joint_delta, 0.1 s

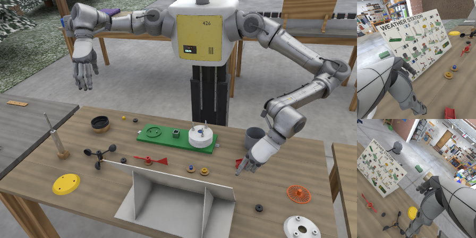R joints 53 82 -30 132 76 -78 49, 565 -300 414, 0 0 -100, 97 26 0, 104, tips 9 -10 133, 25 112 135, 6 113 135, -11 113 131. L joints 23 66 -35 113 75 -48 21, 575 299 119, -17 -33 -93, -91 41 2, 62, tips 10 2 134, 16 -105 135, 7 -47 80, -11 -44 71. Torso joints 793. Base. Camera 1284 326 847, -75 -30 -59, -32 94 -7

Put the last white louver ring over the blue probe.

Rt500500500i500500500m500500500r500500500 L476496514486418512599501t500500500m500500500r500500500
